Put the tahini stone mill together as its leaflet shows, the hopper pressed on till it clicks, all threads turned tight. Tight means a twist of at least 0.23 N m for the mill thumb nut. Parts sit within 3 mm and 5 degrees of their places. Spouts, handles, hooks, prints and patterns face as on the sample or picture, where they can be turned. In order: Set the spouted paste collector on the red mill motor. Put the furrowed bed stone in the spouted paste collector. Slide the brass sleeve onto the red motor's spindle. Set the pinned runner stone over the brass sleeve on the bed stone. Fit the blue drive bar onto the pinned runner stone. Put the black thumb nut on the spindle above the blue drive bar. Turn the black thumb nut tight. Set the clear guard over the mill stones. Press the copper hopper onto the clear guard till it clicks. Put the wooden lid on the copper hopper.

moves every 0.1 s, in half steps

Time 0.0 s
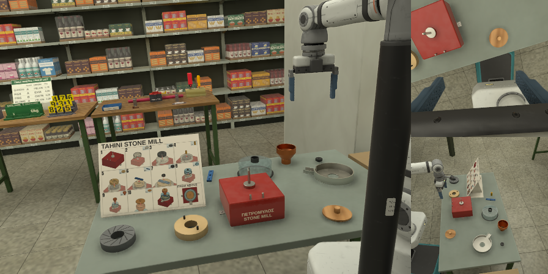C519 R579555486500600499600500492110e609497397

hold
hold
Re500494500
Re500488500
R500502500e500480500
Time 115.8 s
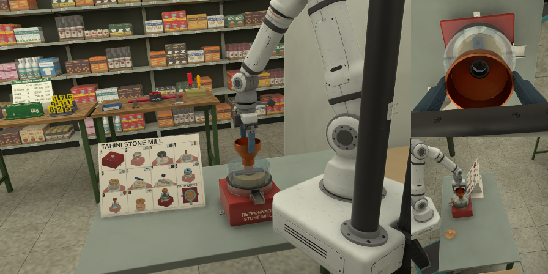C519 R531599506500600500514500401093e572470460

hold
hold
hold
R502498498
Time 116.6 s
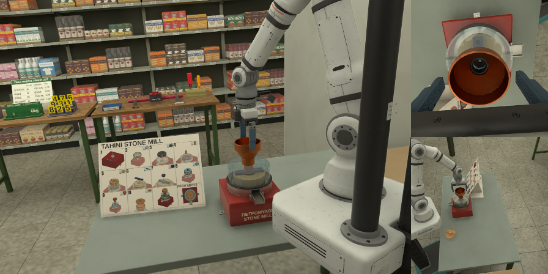C519 R531593506500600500514500401110e574469458

R500456500
R500464500
R500480498
R500492500
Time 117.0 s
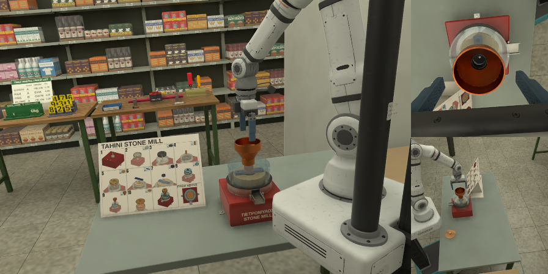C519 R531587506500600500514500401110e578467453

hold
hold
hold
B496500495
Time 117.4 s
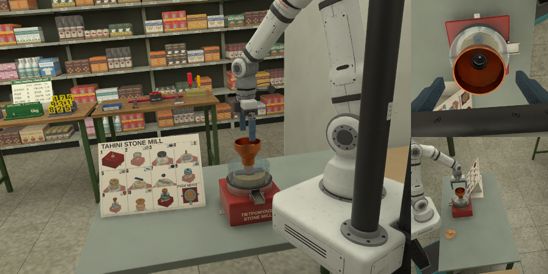C519 R531587506500600500514500401110e578467453

B487500485
B475501469
B465501453
R504498498 B457501441
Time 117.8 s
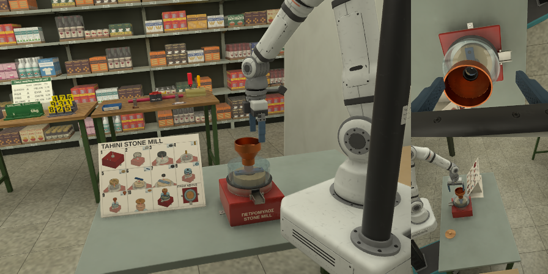C519 R541587500500600500508500400110e583467446

B453501429
R502500500 B451502421
B454502420
B460502424
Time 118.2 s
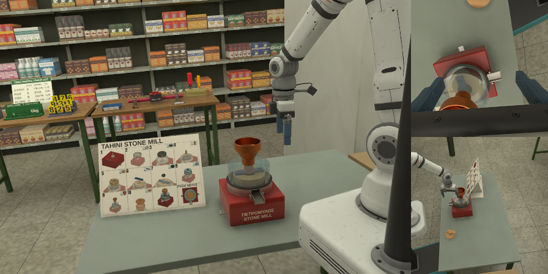C519 R562587490500600500494500400110e595467430

B470503434
B481503451
hold
R498502504
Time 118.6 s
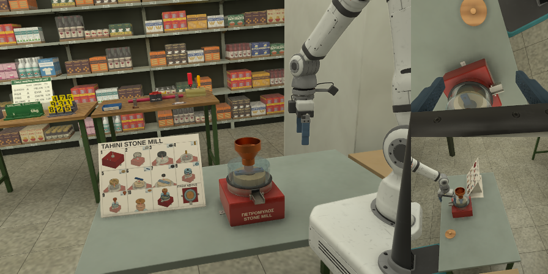C519 R574587488500600500485500401110e603467424

R496502502
hold
hold
hold
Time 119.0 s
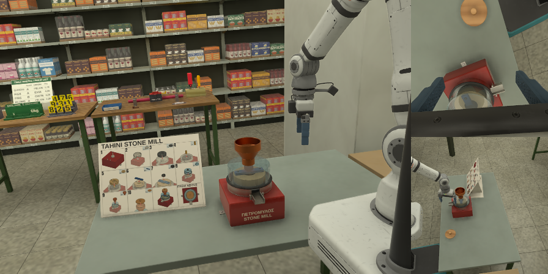C519 R574587488500600500484500401110e603467424

hold
hold
hold
R510498498500500500460 B500500500
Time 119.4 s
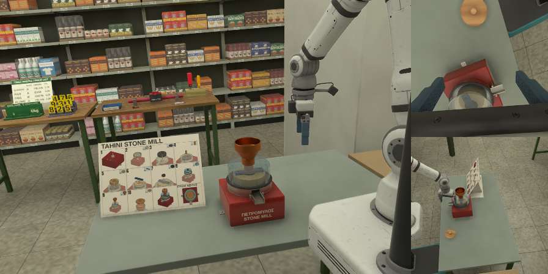C519 R574587488500600500484500401110e603467424

R520504498500500500460
R536532497500500500460
R546564495500500500460
R552582497500500500460
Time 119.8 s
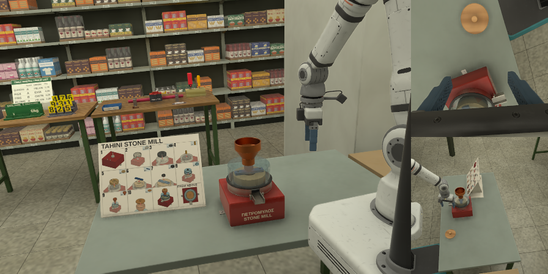C519 R581596487500600500485499401081e603468427

R556588495500500500460
R556588495500500498463
R554590495
R552590495
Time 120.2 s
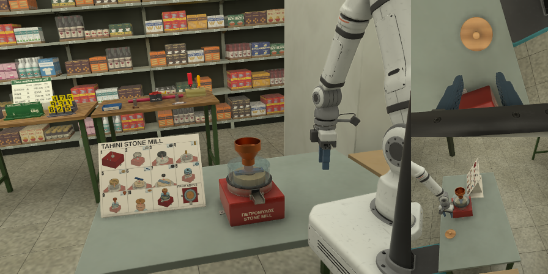C519 R593615487500600499484499401045e603472442

R552590495
R550592495
R546592495
R536590497
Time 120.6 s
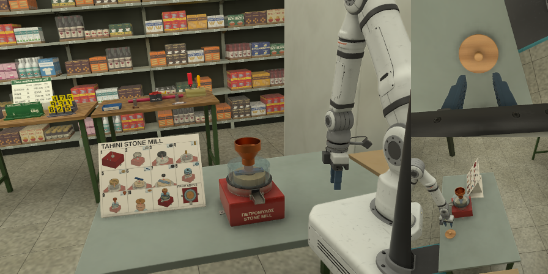C519 R603634486500600499484499401040e605483461

R524582498
R512564500
R504544500
R500522500
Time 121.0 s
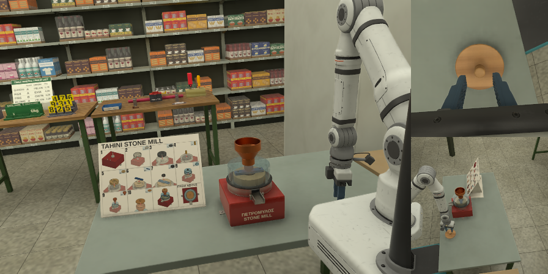C519 R605646485500600499484499401040e606494475

hold
R498500500
hold
hold
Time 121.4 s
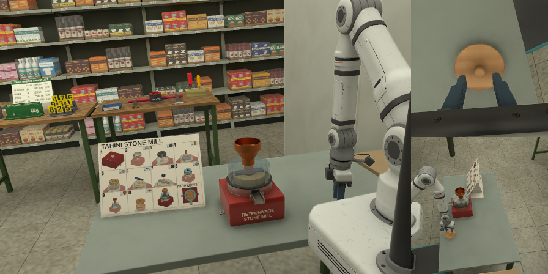C519 R605647485500600499484499401040e606495476

R500514500
R500528500
R500538500
R500536500
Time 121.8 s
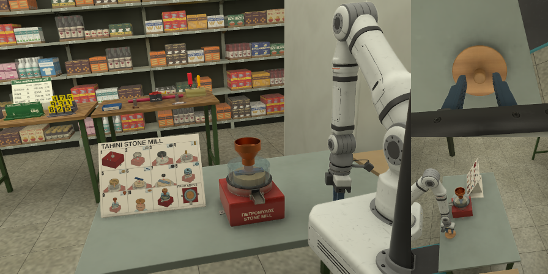C519 R605653485500600499484499401040e606500480

R500532500
R500526500
R500516500
hold
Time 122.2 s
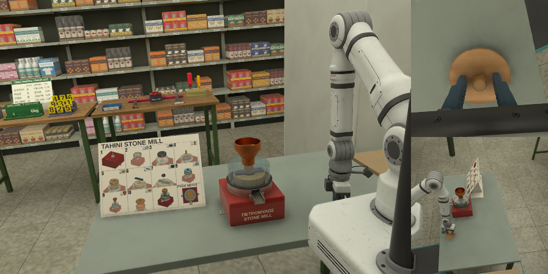C519 R605657485501600499484500401040e605505484

hold
R500498500500500500460
hold
hold
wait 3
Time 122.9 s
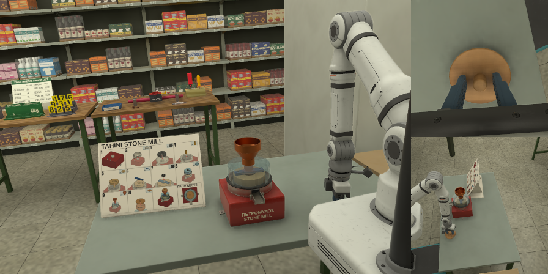C519 R605657486500600499484500401040e605505484

hold
hold
hold
hold
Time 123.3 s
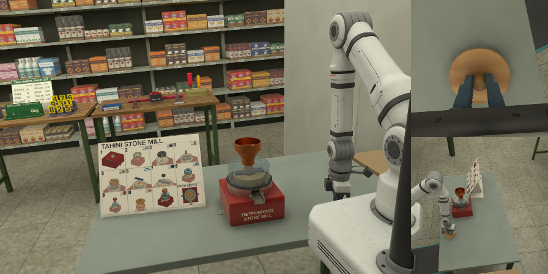C519 R605657485500600499484500401019e605505484

hold
hold
R500482500
R500462500
R500444500
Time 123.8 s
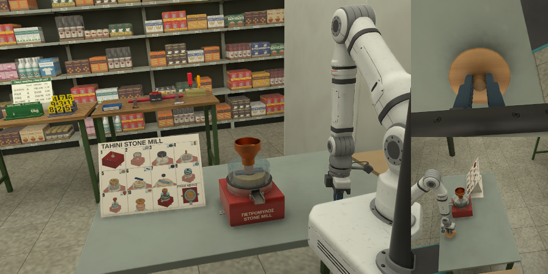C519 R605652485500600500484500401018e605501481

R500434500
R500422500
R500406498
R496392500
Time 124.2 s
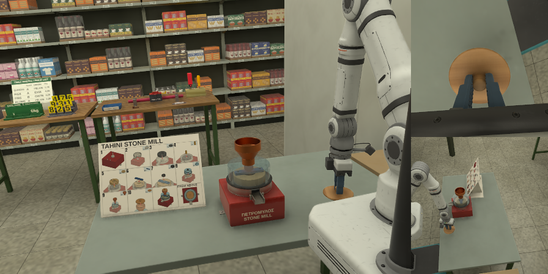C519 R605634486500600500484500401018e607487467

R492388500
R482390504
R470394507
R454400511
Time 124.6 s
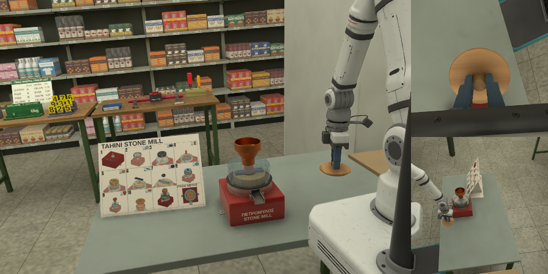C519 R600612487501600500484500401018e607473443

R440410517
R426420523
R416430524
R409440526
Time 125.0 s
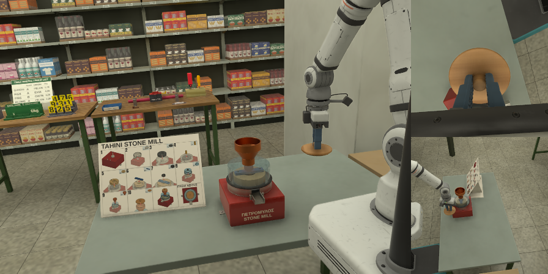C519 R584595491501600500484500401018e604469431

R405448526
R401454528
R399458530
R399460530
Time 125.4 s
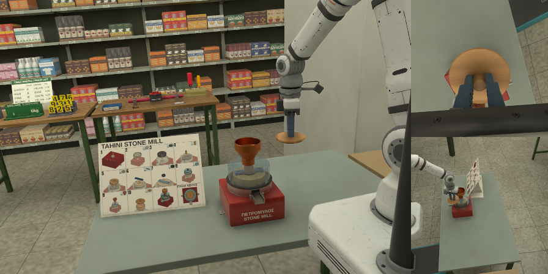C519 R563586497501600499484500401018e598469431

R397464528
R397466530
R397470530
R401482528
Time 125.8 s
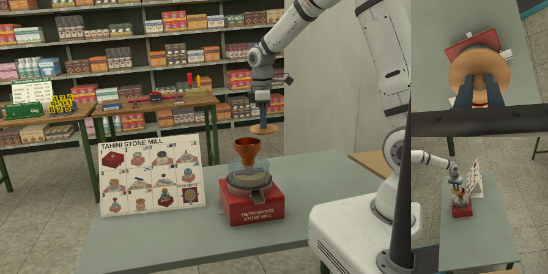C519 R542579503501600499484500401018e589473436

R416508524
R438530519
R468542509
R492538502
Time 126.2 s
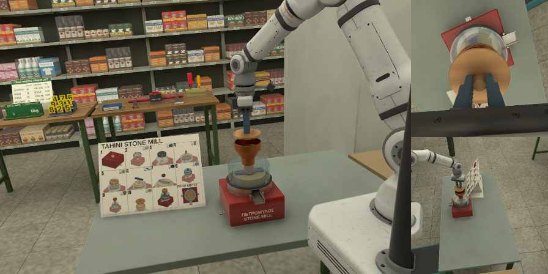C519 R531585506501600499484499401018e581478443

R502520498
hold
hold
R500500500
R500506502
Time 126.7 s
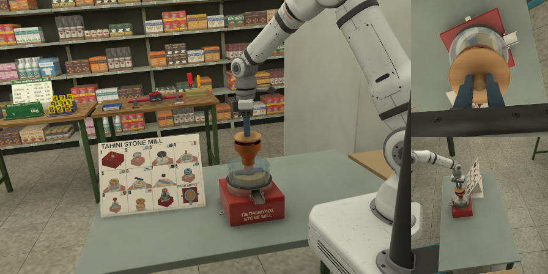C519 R531587506501600499484500401018e580479444

R502510504
R502510504
R502510500
R500512498
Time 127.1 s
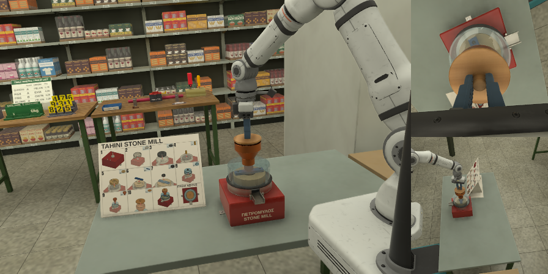C519 R531590506501600499484500401018e579479445

R500512500
R500512500
R500508500
hold
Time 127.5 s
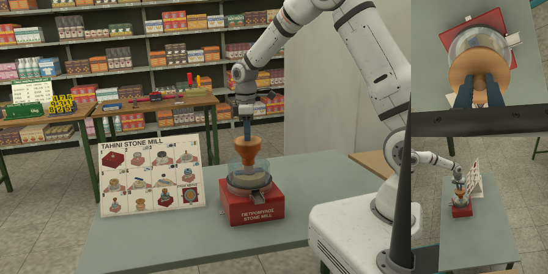C519 R531591506501600499484500401018e579480446

hold
R500502500500500500518
R500496500
R500482500
R500464500
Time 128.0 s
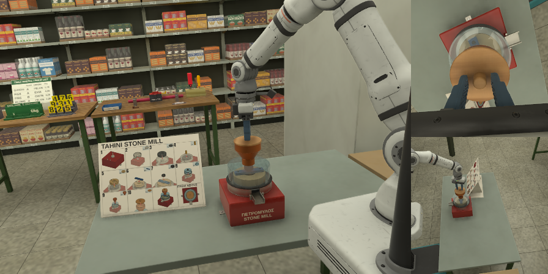C519 R531589507501600499484500401036e579480445

R500446500
R502436498
R510436486
R521444474
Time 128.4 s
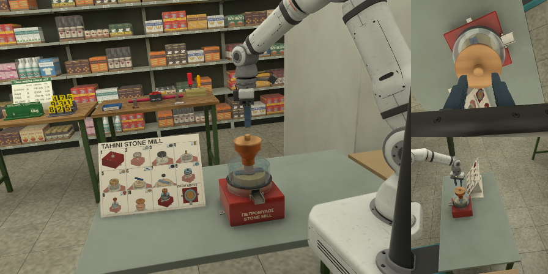C519 R532578506501600500485500401036e583476441

R523460470
R519476474
R510490486
hold
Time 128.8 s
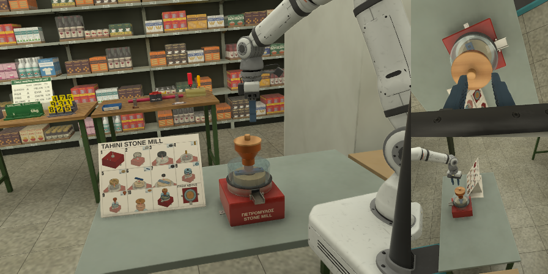C519 R536572501500600500485500401036e588473435

hold
hold
hold
R500500498
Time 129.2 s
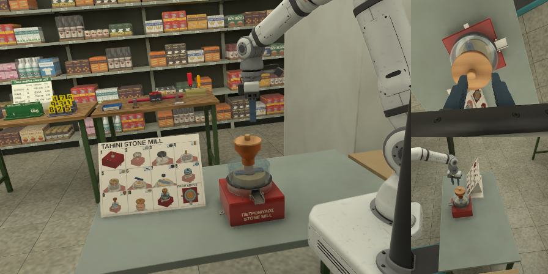C519 R536572501501600499485500401036e588473435

hold
hold
hold
hold
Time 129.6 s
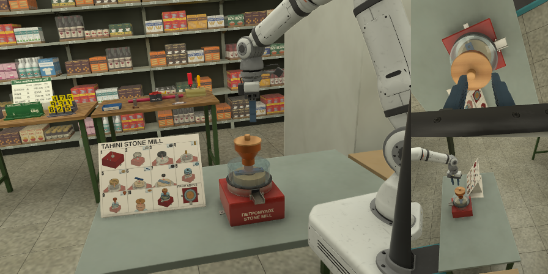C519 R536572501501600499485500401036e588473435

done
